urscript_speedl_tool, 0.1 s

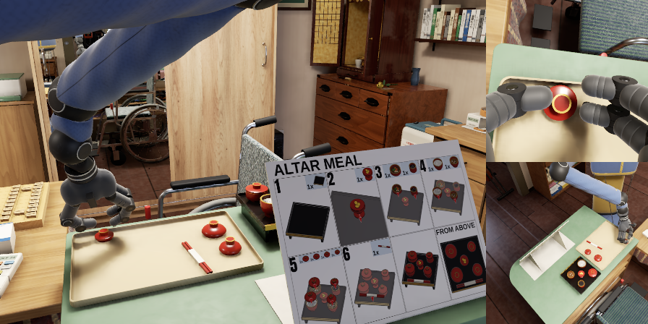R -329 459 899, -1 87 49, 92 -18 34, 26, tips 0 -25 159, 15 23 160, -15 24 160. Base. Camera 502, 0 33 95, 100 0 0

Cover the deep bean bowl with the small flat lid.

speedl(in_tool([-0.023, -0.010, 0.042, 0.02, -0.01, 0.01]), a=5)
rq_move(211)
set_thumb([0.000, 0.000, 0.000])
set_index([0.000, 0.000, 0.000])
set_middle([0.000, 0.000, 0.000])
set_base([0.000, 0.000, 0.00])
